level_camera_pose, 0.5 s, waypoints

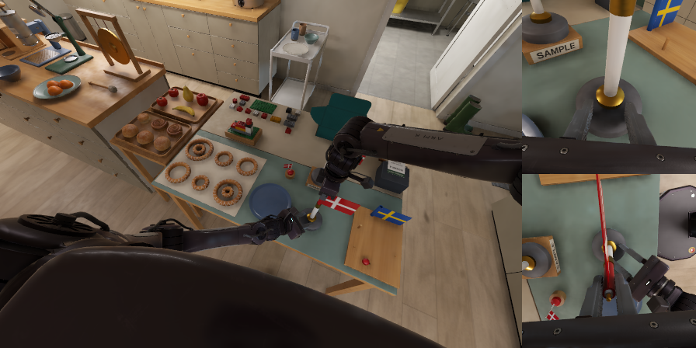R 218 608 331, 0 100 0, -42 0 -91, 14. L 190 806 318, 76 52 38, 44 0 -90, 40. Base. Camera 847, 0 82 57, 100 0 0
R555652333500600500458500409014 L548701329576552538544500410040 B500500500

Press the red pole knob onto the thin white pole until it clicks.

R555653333500600500458500409032 L546705329574556537544500410040
